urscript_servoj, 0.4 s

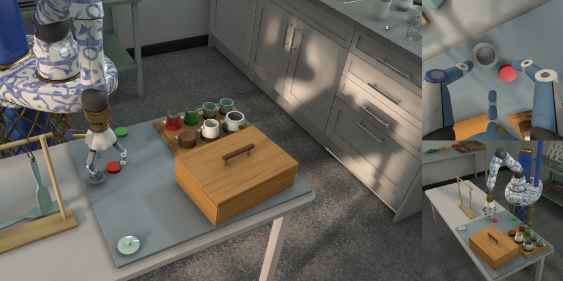R joints 22 41 -10 130 31 12 -151, 347 -178 72, -1 0 -100, 0 100 0, 78, tips 0 -47 147, 41 23 147, -41 23 147. Torso joints 590. Base. Camera 997 -916 979, -28 71 -64, 91 42 6
servoj([0.3866, 0.7080, -0.1810, 2.2602, 0.5461, 0.2172, -2.6315])
rq_move(115)
set_thumb([0.000, -0.047, 0.147])
set_index([0.041, 0.023, 0.147])
set_middle([-0.041, 0.023, 0.147])
set_torso([0.590])
set_base([0.000, 0.000, 0.0000])

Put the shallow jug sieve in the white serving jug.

servoj([0.5412, 0.7552, -0.1129, 2.2414, 0.4280, 0.1663, -2.6154])
rq_move(116)
set_index([0.041, 0.024, 0.147])
set_middle([-0.040, 0.023, 0.147])
